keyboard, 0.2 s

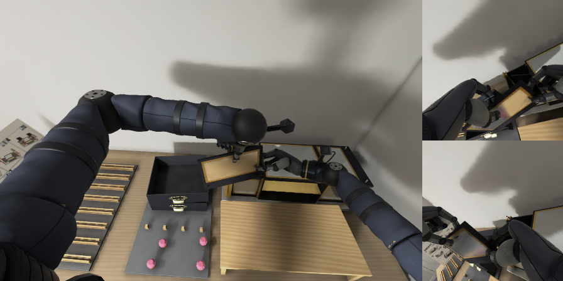R 161 503 417, -95 26 -18, -18 4 98, 4, tips 15 36 124, 24 55 126, 6 54 125, -10 41 57, -22 42 51. L 70 434 402, 0 100 0, 18 0 -98, 16, tips 15 -32 125, 24 -63 125, 6 -63 126, -10 -43 56, -22 -41 51. Base. Head 20 43. Camera 759, 0 68 73, 100 0 0

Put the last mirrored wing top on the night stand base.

R> x4 ring 0 2 -1 L> z13 index -1 1 1 ring 0 0 3 little 0 0 3
